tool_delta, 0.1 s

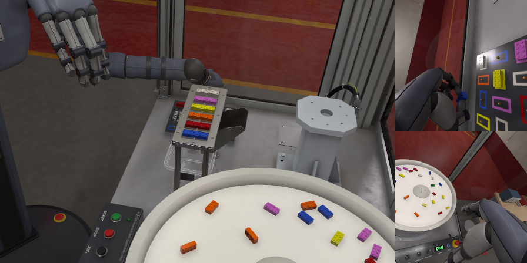R -153 339 588, 0 100 0, 68 0 -73, 96, tips 15 -12 123, 21 106 124, 4 106 125, -13 107 122, -28 104 102. L 87 934 1382, -20 89 41, -86 4 -51, 4, tips 18 -33 106, 18 -59 108, 6 -44 64, -10 -43 57, -22 -41 52. Base. Camera 1721, 4 62 78, 100 -6 0

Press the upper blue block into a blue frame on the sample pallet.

R500500500 L500502495492500485496t500498499i501505498m500500499r500500500l501500499 B500500500
